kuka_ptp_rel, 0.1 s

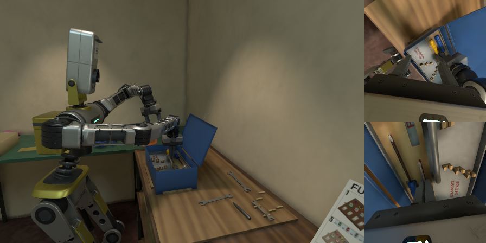R joints 83 -17 -85 48 -95 85 141, 461 165 99, -3 14 -99, -97 -24 0, 4. L joints 131 65 -109 129 -78 87 121, 364 240 254, 25 0 -97, 84 -50 22, 70. Torso joints 404. Base. Camera 445 -959 549, 6 97 -22, 100 -6 2

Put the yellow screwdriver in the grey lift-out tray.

R: PTP_REL {A1 -0.14, A2 0.13, A3 -0.07, A4 0.10, A5 -0.06, A6 -0.11, A7 -0.03}
R: GRIP(0.0)
